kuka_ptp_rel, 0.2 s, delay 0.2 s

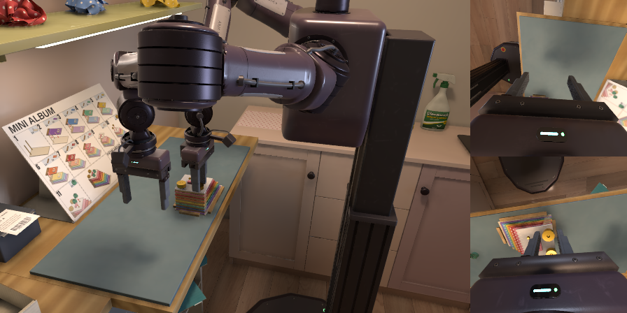R joints 119 -13 -126 105 -42 17 -149, 343 80 108, 0 0 -100, 8 100 0, 34. L joints 118 61 -124 121 -76 7 56, 402 270 167, 0 0 -100, 100 -2 0, 80. Torso joints 793. Base. Camera 68 868 615, 20 -87 -46, -97 -23 2

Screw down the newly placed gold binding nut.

R: PTP_REL {A1 -0.05, A2 -0.03, A3 0.01, A4 -0.16, A5 0.06, A6 0.20, A7 -0.23}
R: GRIP(19.6)
